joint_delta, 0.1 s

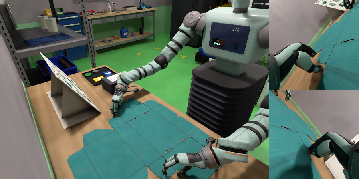R joints 41 18 -3 58 74 -46 -38, 672 -186 814, 38 25 -89, 74 49 46, 0, tips 12 33 104, 18 41 105, 4 40 105. L joints 43 22 -3 56 80 -47 -40, 678 217 823, 37 -24 -89, -74 50 -45, 42, tips 12 -14 104, 18 -68 105, 4 -68 105. Torso joints 252. Base. Camera 959 428 1355, -48 -71 -52, -81 58 -4

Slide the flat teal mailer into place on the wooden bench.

R505499501490502502494500t500502499i500500500m500500500 L502497501492501504493504t501504500m500500500 B500500500
